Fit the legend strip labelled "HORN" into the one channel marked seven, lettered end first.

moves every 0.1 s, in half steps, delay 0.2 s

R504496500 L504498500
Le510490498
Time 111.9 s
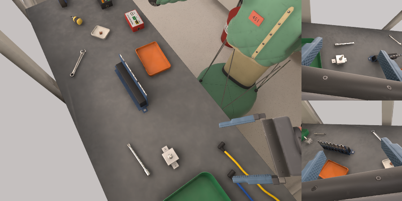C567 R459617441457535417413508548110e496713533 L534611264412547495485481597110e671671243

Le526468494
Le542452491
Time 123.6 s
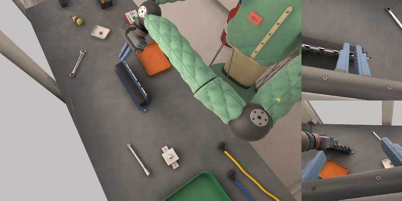C567 R459617441457535417413508548110e495712533 L457663370441573465449500586011e566636290

L502508499
L504502500
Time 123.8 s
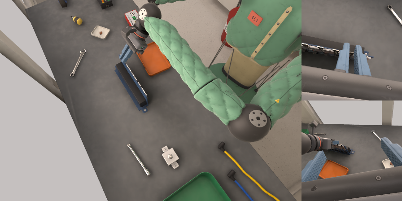C567 R459617441457535417413508548110e495712533 L457666370441573465449500586011e566638290

hold
hold
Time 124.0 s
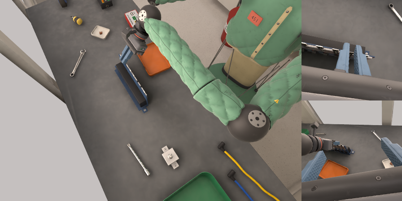C567 R459617441457535417413508548110e495712533 L457667370441573465449500586011e566638290

L502498499500500500510
L502498499500500500509
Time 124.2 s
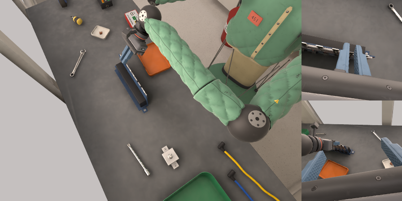C567 R459617441457535417413508548110e495712533 L457667370441573465449500586011e566638290

hold
hold
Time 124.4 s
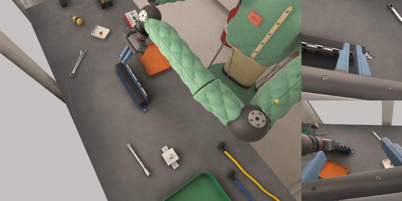C567 R459617441457535417413508548110e495712533 L457667370441572465449500586014e566638290

hold
L504494500
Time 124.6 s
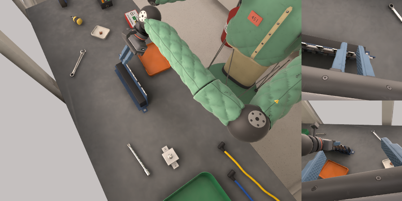C567 R459617441457535417413508548110e495712533 L456667370441573465449500586020e566639290

L504490500
L508476503
L514460507
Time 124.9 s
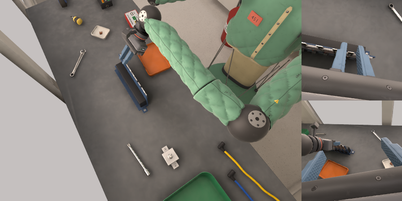C567 R459617441457535417413508548110e495712533 L457667370441573465449500586020e566639290

L528434515
L541418522
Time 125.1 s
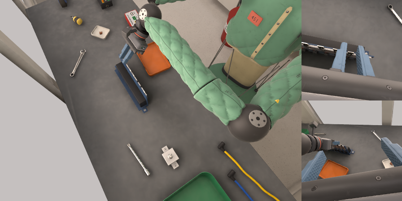C567 R459617441457535417413508548110e495712533 L457664371441573465449500586020e566638290

L551412529
L556416531
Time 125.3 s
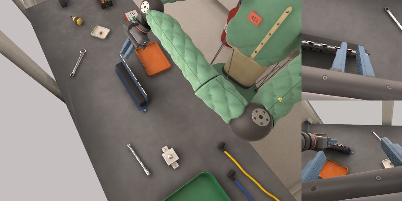C567 R459617441457535417413508548110e495712533 L461655373441573465449500586020e566632290

L545436525
L531454517
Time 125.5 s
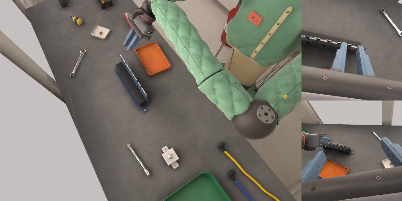C567 R459617441457535417413508548110e495712533 L466648376440572465449500586020e566629290

L516478508
L507490501
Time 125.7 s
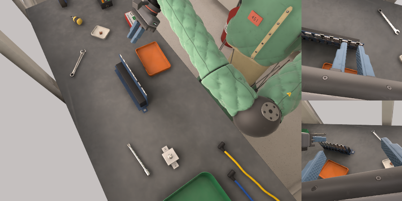C567 R459617441457535417413508548110e495712533 L470642378440572465449500586020e566625291

hold
hold
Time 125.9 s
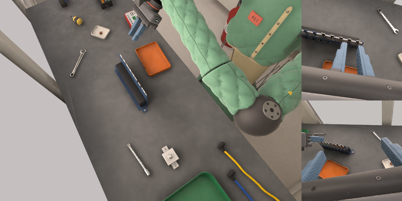C567 R459617441457535417413508548110e495712533 L471640379441573465449500586020e566624291

hold
hold
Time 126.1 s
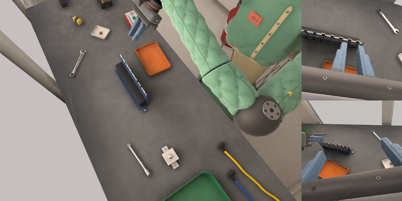C567 R459617441457535417413508548110e495712533 L471640379441573465449500586020e566624291

hold
hold
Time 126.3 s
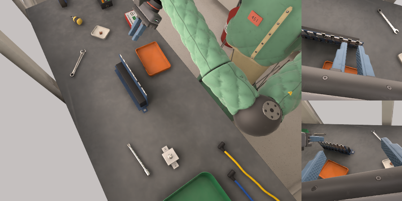C567 R459617441457535417413508548110e495712533 L471640379441573465449500586020e566624291

hold
hold
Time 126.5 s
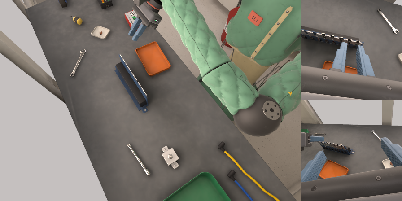C567 R459617441457535417413508548110e495712533 L471640379441573465449500586020e566624291

done
